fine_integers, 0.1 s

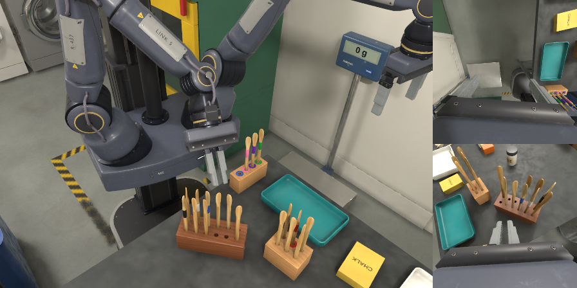R 403 -21 114, 63 -15 -77, -23 -97 0, 11. L 499 391 233, 0 0 -100, 0 -100 0, 110. Camera 834 -291 666, -64 39 -66, 52 85 0
40259,-2063,11388,28619,-3310,10408,1078,49925,39057,23308,31414,5,-20,11000

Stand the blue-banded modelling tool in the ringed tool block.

41821,-4105,11627,26880,-7496,9764,1078,49917,39052,23313,31417,4,-8,11000
